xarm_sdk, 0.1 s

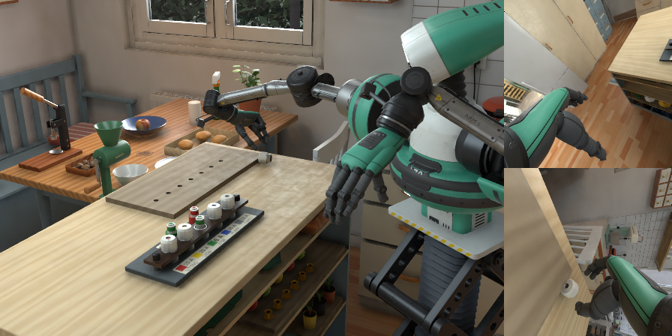R 95 -735 69, -34 55 -76, -86 -52 1, 55, tips 15 12 124, 24 82 125, 6 82 125, -10 40 66, -21 39 59. L 443 171 298, 0 0 -100, -100 0 0, 96, tips 15 12 123, 21 -106 124, 4 -106 125, -13 -107 122, -28 -104 102. Base. Camera 1062 881 747, -46 -80 -38, -86 51 -2
right.set_servo_cartesian([95.0, -735.1, 68.8, 179.2, 40.3, -59.4])
right.set_gripper_position(489)
right.move_thumb(15.2, 11.6, 124.1)
right.move_index(23.7, 81.9, 125.2)
right.move_middle(6.5, 81.7, 125.5)
right.move_ring(-9.8, 39.9, 66.0)
right.move_little(-21.3, 38.8, 59.5)
left.set_servo_cartesian([442.8, 170.6, 298.0, 180.0, 0.0, -90.0])
left.set_gripper_position(850)
left.move_thumb(15.1, 12.0, 123.1)
left.move_index(21.1, -105.7, 124.2)
left.move_middle(4.0, -106.2, 125.3)
left.move_ring(-12.5, -106.9, 121.5)
left.move_little(-28.1, -104.4, 102.2)
base.move(0.0, 0.0, 0.0)

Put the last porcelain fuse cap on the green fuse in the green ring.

right.set_servo_cartesian([93.1, -730.8, 53.9, 179.2, 40.3, -59.6])
right.set_gripper_position(487)
right.move_thumb(15.3, 12.0, 124.2)
right.move_index(24.2, 81.4, 125.4)
right.move_middle(6.3, 81.8, 125.6)
right.move_ring(-9.9, 40.6, 65.2)
right.move_little(-20.8, 39.0, 58.8)
left.set_servo_cartesian([442.9, 170.4, 297.9, 180.0, 0.0, -90.0])
